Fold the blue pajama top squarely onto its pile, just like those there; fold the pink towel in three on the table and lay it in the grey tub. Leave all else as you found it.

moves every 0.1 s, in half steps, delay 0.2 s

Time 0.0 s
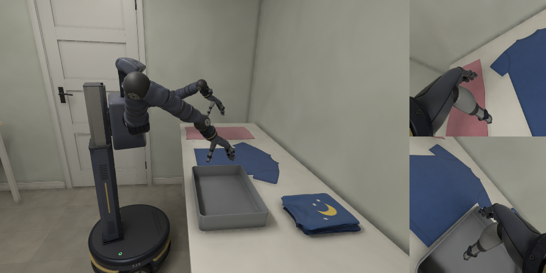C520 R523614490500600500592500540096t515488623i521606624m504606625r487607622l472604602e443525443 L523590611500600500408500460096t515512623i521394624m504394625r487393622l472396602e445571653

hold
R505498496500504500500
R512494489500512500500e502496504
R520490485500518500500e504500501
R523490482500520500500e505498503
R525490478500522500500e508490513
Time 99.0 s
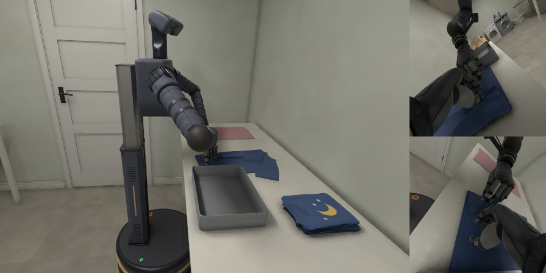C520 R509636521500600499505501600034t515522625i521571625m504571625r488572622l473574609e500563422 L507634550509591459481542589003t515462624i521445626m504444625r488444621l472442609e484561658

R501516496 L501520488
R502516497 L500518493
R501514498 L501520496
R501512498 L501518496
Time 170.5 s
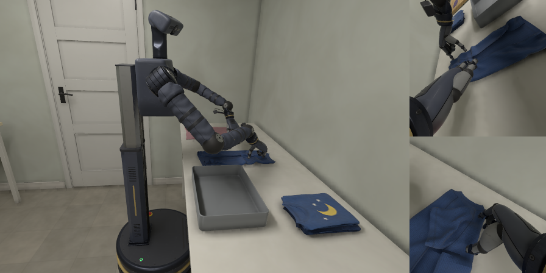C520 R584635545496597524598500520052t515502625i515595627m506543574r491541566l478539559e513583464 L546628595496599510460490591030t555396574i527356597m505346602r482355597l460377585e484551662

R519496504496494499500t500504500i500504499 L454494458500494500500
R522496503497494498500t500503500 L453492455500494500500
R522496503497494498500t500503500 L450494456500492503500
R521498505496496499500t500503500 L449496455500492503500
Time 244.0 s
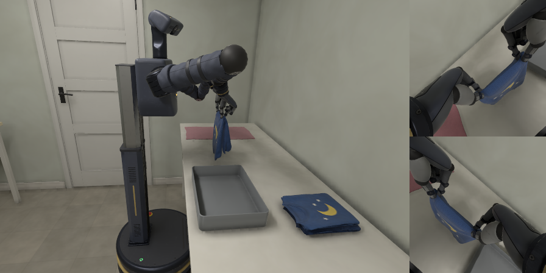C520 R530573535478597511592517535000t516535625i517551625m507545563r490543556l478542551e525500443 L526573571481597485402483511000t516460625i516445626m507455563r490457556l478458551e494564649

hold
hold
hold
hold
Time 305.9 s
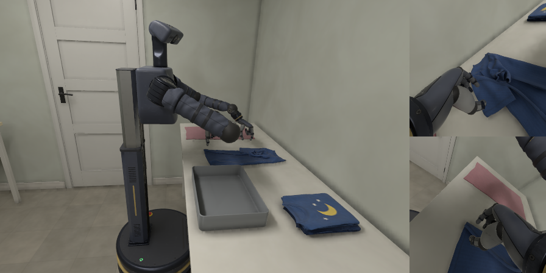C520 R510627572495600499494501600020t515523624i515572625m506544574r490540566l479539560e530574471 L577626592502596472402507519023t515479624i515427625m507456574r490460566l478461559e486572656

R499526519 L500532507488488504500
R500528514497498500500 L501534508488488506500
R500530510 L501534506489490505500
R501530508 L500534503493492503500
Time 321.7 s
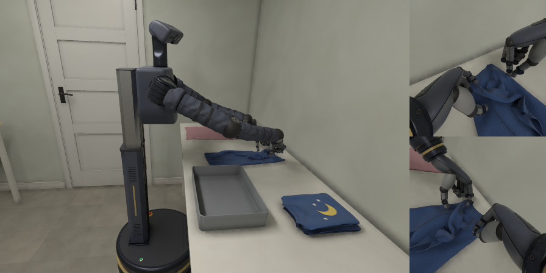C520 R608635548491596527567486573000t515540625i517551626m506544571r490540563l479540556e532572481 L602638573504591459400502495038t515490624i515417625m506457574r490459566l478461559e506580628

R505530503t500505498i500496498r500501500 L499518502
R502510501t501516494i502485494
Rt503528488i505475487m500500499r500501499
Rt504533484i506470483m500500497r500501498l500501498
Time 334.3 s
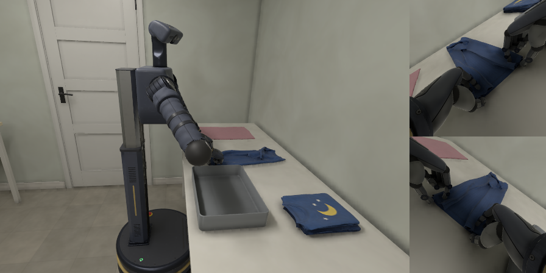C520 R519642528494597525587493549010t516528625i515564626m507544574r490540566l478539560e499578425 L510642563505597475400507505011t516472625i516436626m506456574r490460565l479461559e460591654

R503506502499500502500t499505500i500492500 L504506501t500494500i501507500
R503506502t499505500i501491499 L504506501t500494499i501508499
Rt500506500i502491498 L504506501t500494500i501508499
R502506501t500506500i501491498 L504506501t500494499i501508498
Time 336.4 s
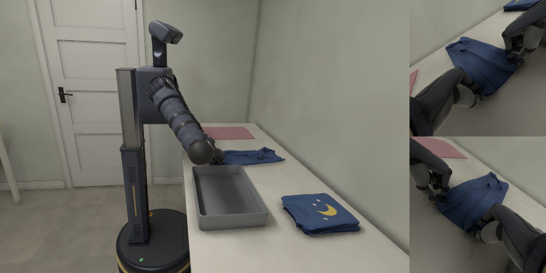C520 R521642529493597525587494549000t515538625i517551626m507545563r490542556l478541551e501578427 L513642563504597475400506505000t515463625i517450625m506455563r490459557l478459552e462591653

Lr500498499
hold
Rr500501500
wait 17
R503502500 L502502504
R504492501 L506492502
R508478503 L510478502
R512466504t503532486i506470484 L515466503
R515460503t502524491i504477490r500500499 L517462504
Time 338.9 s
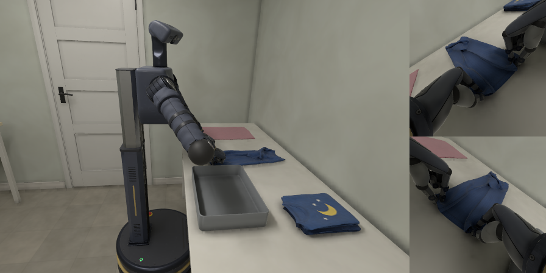C520 R522641530493597524587494549000t515538625i517552626m507545563r490543556l478542551e502577427 L514641563504597476400505505000t515463625i517449625m506455563r490457556l478458551e462591653

R518460505t501519494i503482493e523476502 L521460505e525484506
R523458506 L524458504
R527458507499500502500t501519493 L525456506
R528456505 L527456507
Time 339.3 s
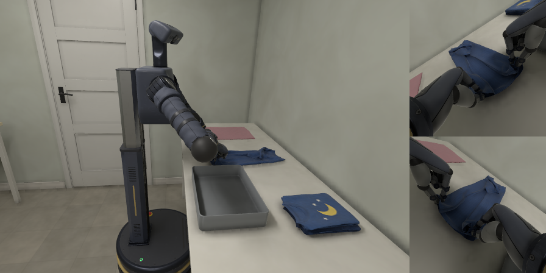C520 R525633531493597524587494549000t516538626i518552626m507545562r490543555l478542551e506573427 L518633564504597476400506505000t515463625i517449625m506455563r490457556l478458551e467588655

R529452508499500502500 L529454508500500503500
R531452507498500503500 L531452507499500504500
R533452508498500503500 L534452507499500504500
R536452508498500503500 L536452508501500506500
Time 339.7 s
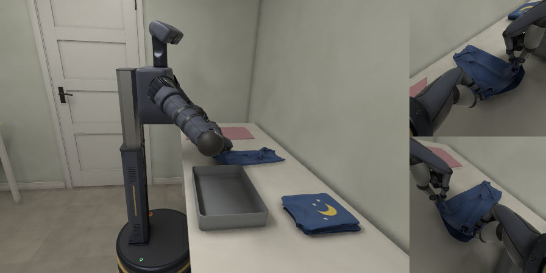C520 R531623532492597523587495549000t516538626i519552626m507545562r490543555l478542551e511567428 L523623565503597476400504505000t515463625i517450625m506455563r490457556l478458551e473584655

R538454509498500503500 L538454509e538470502
R539456510498500503500 L539456510499500504500
R544458511498500503500e529464515 L542458513499500504500
R544462511499500504500 L542462510500500503500
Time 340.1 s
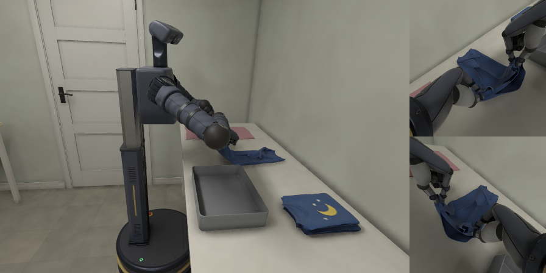C520 R539613534489597522587499549000t516538626i519552626m507545562r490543555l478542551e516561430 L531613567500597476400501505000t515463625i517450625m506455563r490457556l478458551e480578656

R527476507 L527476507
L510492502
L500498500500500500500
hold
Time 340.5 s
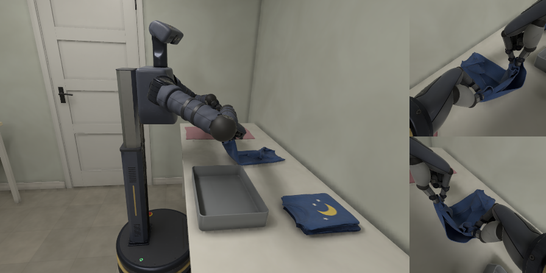C520 R546607535487597521587501549000t516538626i519552626m507545562r490543555l478542551e519557432 L538607569498597476400499505000t515463625i517450625m506455563r490457556l478458551e484575655

hold
hold
hold
hold
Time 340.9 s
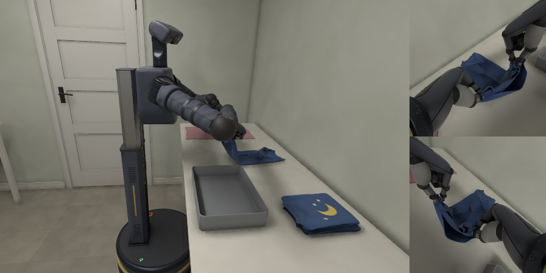C520 R546607535487597521587501549000t516538626i519552626m507545562r490543555l478542551e519557432 L538607569498597476400499505000t515463625i517450625m506455563r490457556l478458551e484575655

R512490504499500502500 L513490502
R527480507 L527482507500500503500
R539474510499500502500 L538476509
R541476511498500503500 L541476511499500504500
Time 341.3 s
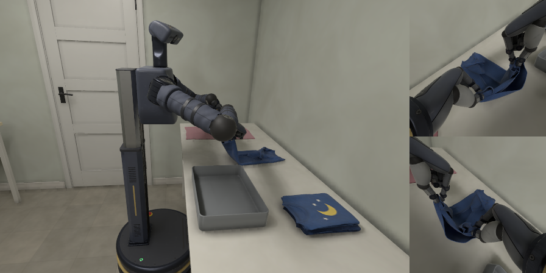C520 R548605536487597521587502549000t516538626i519552626m507545562r490543555l478542551e520555433 L540605569498597476400499505000t515463625i517450625m506455563r490457556l478458551e485574655

R544476511 L544476511
R545478509499500502500 L545478512500500503500
R548482512499500502500 L550482513
R554486513499500502500 L554484513
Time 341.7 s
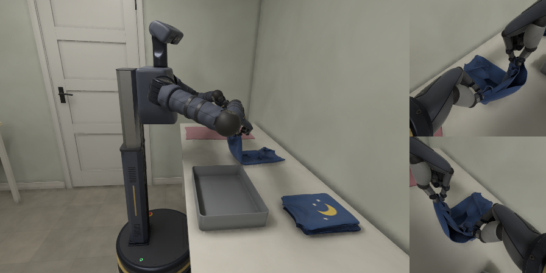C520 R557601538485597520587504549000t516538626i519552626m507545562r490543555l478542551e524552437 L549601571495597476400496505000t515463625i517450625m506455563r490457556l478458551e490571654

R559488514499500502500 L559490514499500502500
R560490515e520488531 L562492516
R563494515e520486534 L562492516500500503500
R565494516500500500500t501521493i502481492 L565494516
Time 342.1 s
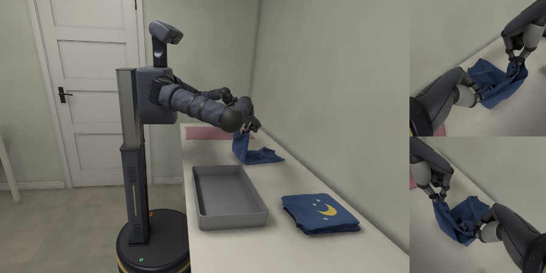C520 R568598540483597519587506549000t516538626i519552626m507545562r490543555l478542551e528550444 L560598574493597476400494505000t515463625i517450625m506455563r490457556l478458551e494569651

R565498516 L563498515
R565504516500500500500t502524491i503478490 L565504516
R563514515t503526489i505474488 L563514515
R562524516t504529487i506471486 L562524516e522496479
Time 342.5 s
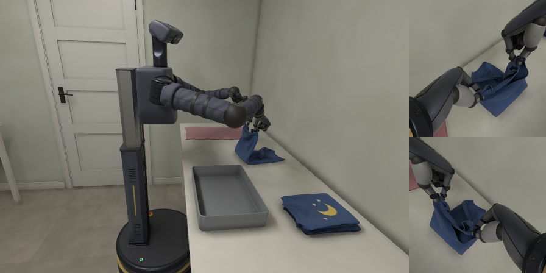C520 R582597544482597519587506549000t515538626i516552626m507545562r490543555l478542551e533550452 L574597577492597476400493505000t515463625i517450625m506455563r490457556l478458551e500567647

R560532515t504532485i506469483 L560532515
R559536514t504535483i507467481 L559536514
R554538513 L554538513
R550538513i507466481 L551538514
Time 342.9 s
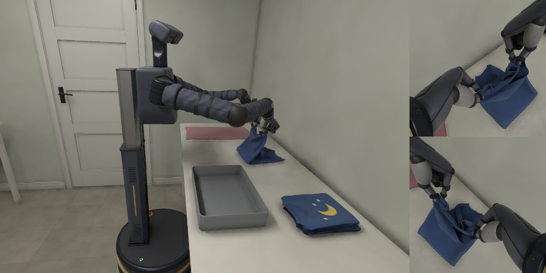C520 R595603547482597518587507549000t515539625i517552626m507545562r490543555l478542551e535553462 L588603580492597476400493505000t515463625i517450625m506455563r490457556l478458551e504567641

R548540512 L547540513
R546544510500500497500 L544544511500498497500
R542546510 L540546509
R538546509 L538546509501500496500
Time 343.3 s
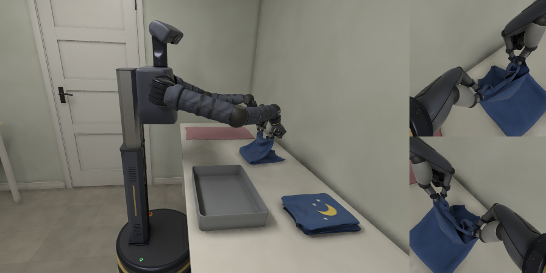C520 R606611549482597518587507549000t515539625i517552626m507545562r490543555l478542551e537557474 L598611583492597476400493505000t515463625i517450625m506455563r490457556l478458551e508569635

R533544508502502497500 L531546507
R529542508 L526546508
R524544504 L523542506501498498500
R518540505500500497500 L518538505
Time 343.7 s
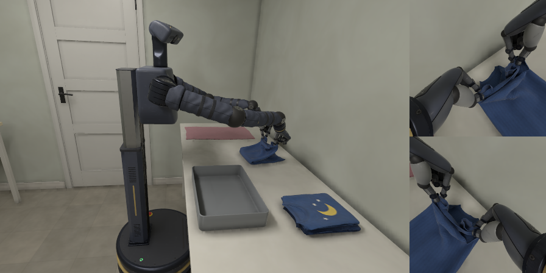C520 R614621551483597520587505549000t515539625i517552626m507545562r490543555l478542551e536561488 L606621585494597476400495505000t515463625i517450625m506455563r490457556l478458551e511571628

R510524502 L510524502500500497500
R504508501
Rt504531486i506469484
Rt502523491i504477490
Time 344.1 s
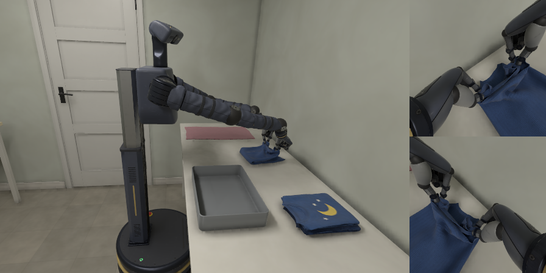C520 R617628552484597519587504549000t515539625i517552626m507545562r490543555l478542551e534561498 L610628586495597476400496505000t515463625i517450625m506455563r490457556l478458551e512573624

Rt502518494i503482493
R500500500t502518493
R500498500
Re504506483 L500498500e504500505
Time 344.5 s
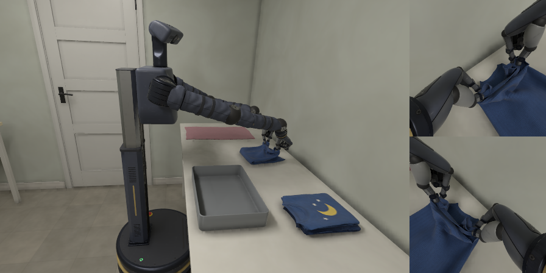C520 R618628552485597519587504549000t515538626i518552626m507545562r490543555l478542551e534561498 L609628586495597476400496505000t515463625i517450625m506455563r490457556l478458551e512573624

Re507512476 Le503508509
Re507518473 Le503516509
Re508520474 L500498500e501520508
Re507522476 Le503522509
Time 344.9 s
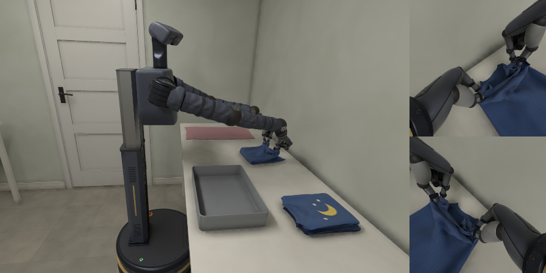C520 R617628552485597519587504549000t516538625i518551626m507545562r490543555l478542551e535564494 L609628586495597476400496505000t515463625i517450625m506455563r490457556l478458551e512574626

Re507522480 L500498500e501522508
Re506518485 Le503518507
R500500500 L500500500
Re502508494 Le502508501
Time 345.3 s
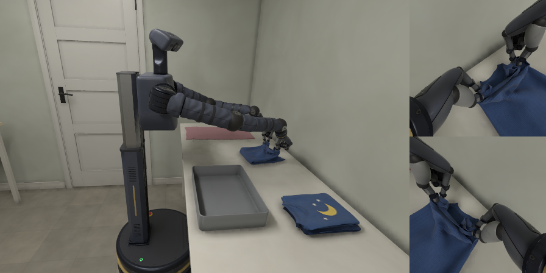C520 R618627552485597519587504549000t516538625i518551626m507545562r490543555l478542551e537568490 L610628586495597476400496505000t515463625i517450625m506455563r490457556l478458551e513579628

hold
hold
hold
hold
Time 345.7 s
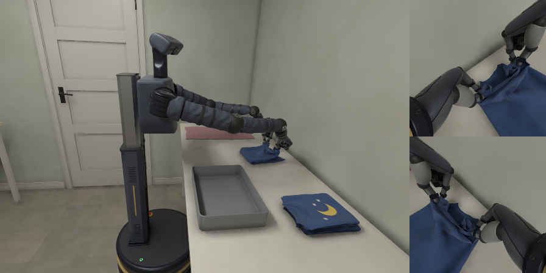C520 R617628552485597519587504549000t516538625i518551626m507545562r490543555l478542551e537569489 L610628586495597476400496505000t515463625i517450625m506455563r490457556l478458551e513580628

L498502499
R502508501 L500508500
R506522502501500498500 L506522502
R509526501 L510526502501500498500
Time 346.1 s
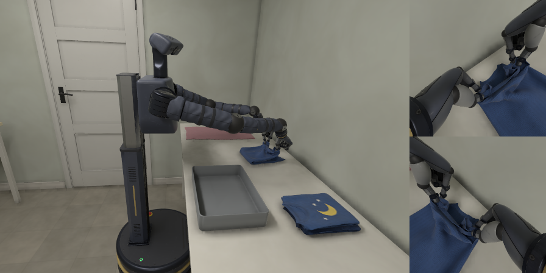C520 R618628552485597519587504549000t516538625i518551626m507545562r490543555l478542551e537569490 L610628586495597476400496505000t515463625i517450625m506455563r490457556l478458551e513580628

R506516502 L506516502
R502504501
hold
hold
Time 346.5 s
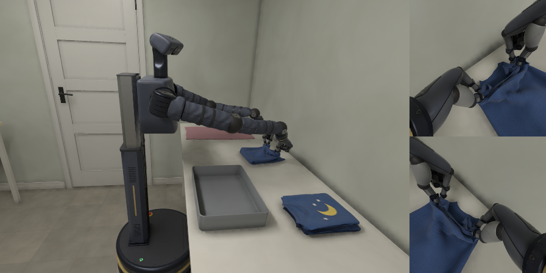C520 R619632553485597520587503549000t516538625i518551626m507545562r490543555l478542551e536570494 L611632586496597476400497505000t515463625i517450625m506455563r490457556l478458551e513581626

hold
R504506501 L504506501
R506508502 L506508502
L504506501
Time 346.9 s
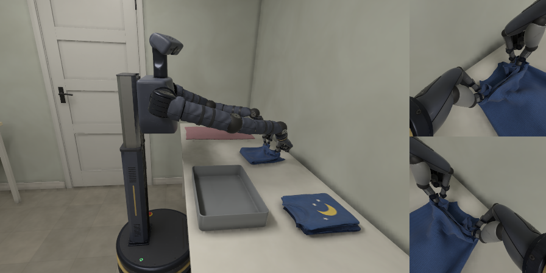C520 R619632552485597520587503549000t516538625i518551626m507545562r490543555l478542551e536570495 L611632586496597476400497504000t515463625i517450625m506455563r490457556l478458551e513581626

R502502501
hold
hold
R500498500
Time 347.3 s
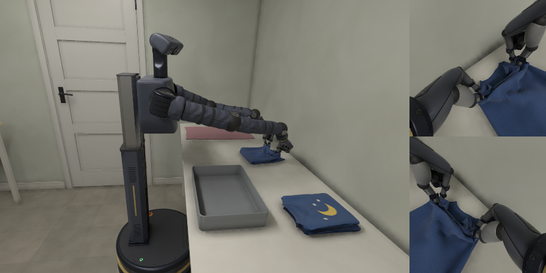C520 R620633553485597520587503549000t516538625i518551626m507545562r490543555l478542551e535570499 L612633586496597476400497505000t515463625i517450625m506455563r490457556l478458551e514581625

L500498500
Re504508483 Le502506504
R498498499e507518476 Le503514507
Re507522473 Le501520508
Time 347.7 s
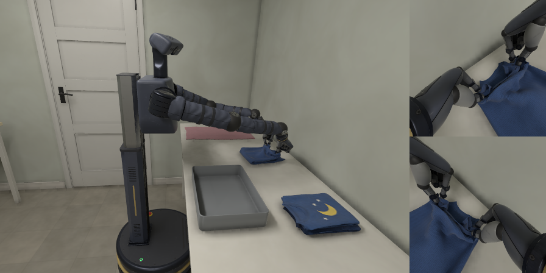C520 R620633553486597520587503549000t516538625i518551626m507545562r490543555l478542551e536570498 L612633586496597476400497505000t515463625i517450625m506455563r490457556l478458551e514582625

Re508520479 Le501520508
Re507522480 Le503522509
R500500500e506520485 Le503520507
Re505516489 L500500500e502518504
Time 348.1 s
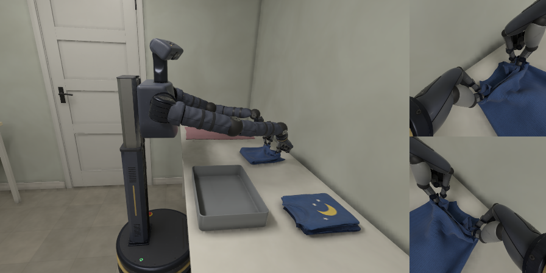C520 R620632553486597520587503549000t516538625i518551626m507545562r490543555l478542551e537575492 L612633586496597476400497504000t515463625i517450625m506455563r490457556l478458551e514586627

Le502512501
hold
hold
hold
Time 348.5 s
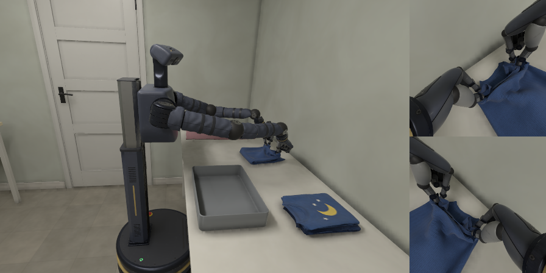C520 R620633553485597520587503549000t516538625i518551626m507545562r490543555l478542551e538577491 L612633586496597476400497505000t515463625i517450625m506455563r490457556l478458551e514589627

hold
hold
R504506501 L504506501
R508510503 L509512501
R509512504 L509512501
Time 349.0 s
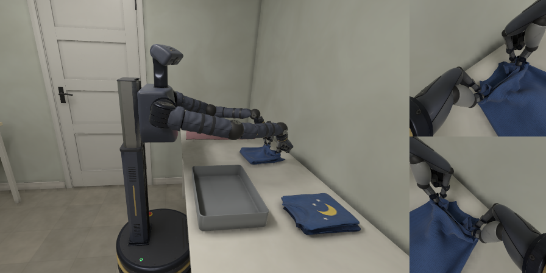C520 R620633553485597520587503549000t516538625i518551626m507545562r490543555l478542551e538577492 L612633586496597476400497504000t515463625i517450625m506455563r490457556l478458551e515589627

R508512503 L508510503
R505506503
R502502501 L502502501
hold
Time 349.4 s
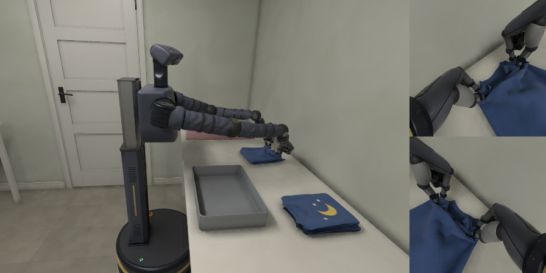C520 R622635554485597520587503549000t516538625i518551626m507545562r490543555l478542551e536577499 L614635587496597476400497505000t515463625i517450625m506455563r490457556l478458551e515589625

hold
hold
Rt501514495i501488495m500500502r500500502l500500501 Lt503473488i505523488m500500501r500501501l500500501
Rt500498499i498507501m500499506r500497503l501498503 Lt501494496i501501497m500501505r500501502l501502503
Rt499483499i497521500m500498508r500498505l501498505 Lt500515499i499480501m500502508r500504506l501503505
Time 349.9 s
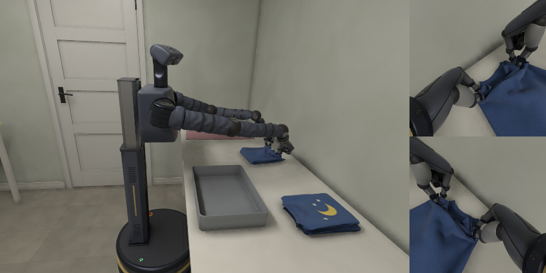C520 R622635553485597520587503549000t516538625i518551626m507545563r490543555l478542551e536577500 L614635587496597476400497505000t515463625i517450625m506455563r490457556l478458551e515589625

Rt499481499i497526500m500500506r500498508l501498507 Lt499521500i498476500m500501506r500502506l500501504
Rt500483499i499518498m500500506 Lt499523501i498476500l500501503
Rt500492500i499510499m500499503 Lt500511500i499489499m500500502r500500502
Ri500503500m500500503r500500502l500500502 Lt500503500i500497500m500500504r500500502l501500502
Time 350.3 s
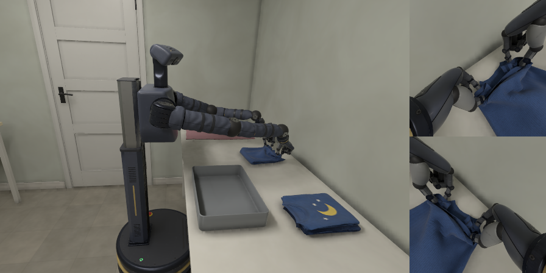C520 R622635553485597520587503549021t515522625i515571626m507544571r490540563l479539557e536577499 L614635587496597476400497505019t515477624i515429626m506457570r490460562l478461556e515589625

Lt500499500r500500502l501500502
Lr500500502
Lr500500502l500500502
hold
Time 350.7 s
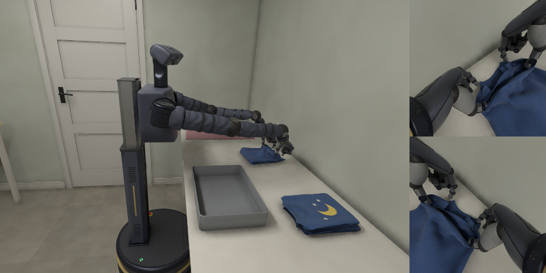C520 R622635553485597520587503549028t515517625i515576625m507544574r490540566l478539560e536577499 L614635587496597476400497505028t515483624i515423625m506457574r490460565l479461559e515589625

hold
R503492500 L502492501
R508482499 L505482503
R508474499 L507474505
R506470499 L508470506
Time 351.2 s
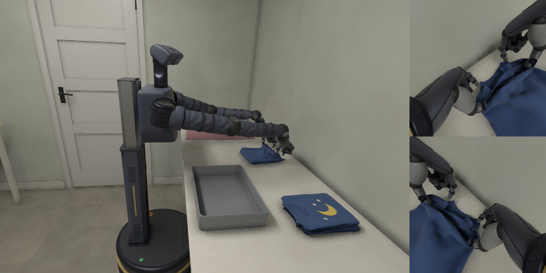C520 R623634553485597520587503549028t515517625i515576625m507544574r490540566l478539560e536575503 L614634587496597476400497505028t515483624i515423625m506457574r490460566l478461560e516588625

R505468496 L505466503
R504464498e508486489 L502466501
R501464498 L499466502
R495468497 L494466501
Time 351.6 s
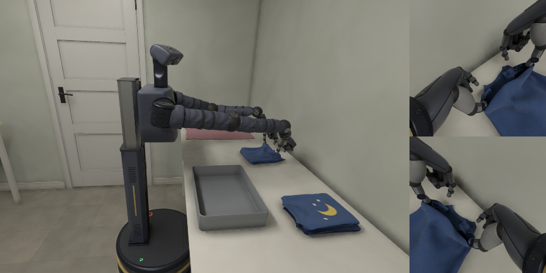C520 R624627553485597520587503549028t515517625i515576625m507544574r490540566l478539560e537571503 L616627588496597476400497505028t515483624i515423625m506457574r490460566l478461560e517585625

R492470497 L491470499
R490474498 L490474498
R491482499 L492484497
L497492500
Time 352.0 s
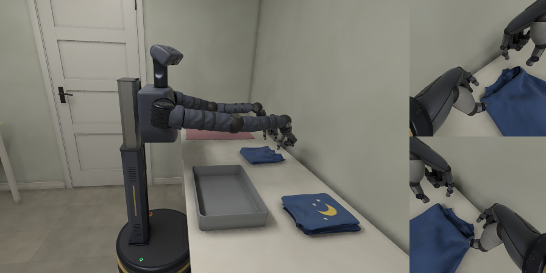C520 R623621552486597520587503549028t515517625i515576625m507544574r490540566l478539560e539571494 L614621588496597476400497505028t515483624i515423625m506457574r490460566l478461560e516583627

hold
L500500500
hold
hold
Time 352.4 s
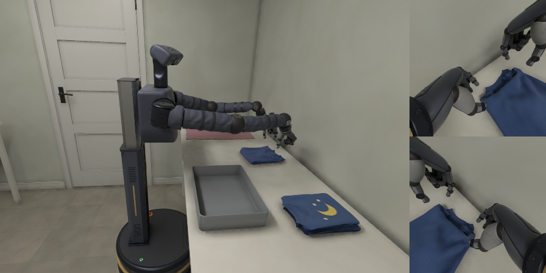C520 R622620552485597520587503549028t515517625i515576625m507544574r490540566l478539560e539570492 L614620588496597476400497505028t515483624i515423625m506457574r490460566l478461560e516583628

hold
R497500500 L500500497
hold
hold
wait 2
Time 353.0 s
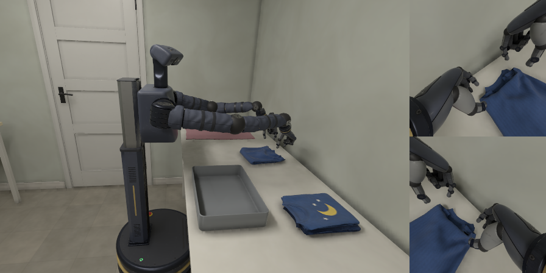C520 R622620552485597520587503549028t515517625i515576625m507544574r490540566l478539560e539571491 L614620587496597476400497505028t515483624i515423625m506457574r490460566l478461560e516583627

R496498499 L497500500 B501500500
R491498499 L491500499 B504500500
R485500497 L484500499 B507500500
R482502497 L480500498 B510500500
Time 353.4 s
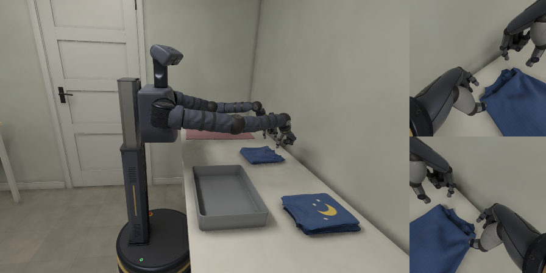C520 R621619552486597520587503549028t515517625i515576625m507544574r490540566l478539560e540571489 L613620587496597476400497504028t515483624i515423625m506457574r490460566l478461560e517583628

R478502497 L477502498e488502524 B512500500
R473500496 L475500497 B514500500
R472500495 L473500496 B514500500
R473500496 L473500496 B513500500
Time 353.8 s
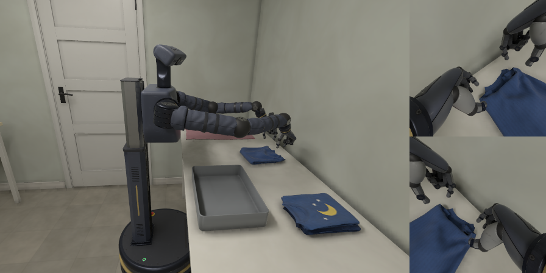C520 R622620552486597520587503549028t515517625i515576625m507544574r490540566l478539560e545572481 L613620588496597476400497504028t515483624i515423625m506457574r490460566l478461560e519584634

R477500498 L478500497 B512500500
R481498499 L481498499 B509500500
R488500499 L488500499 B506500500
R494500498 L493498500
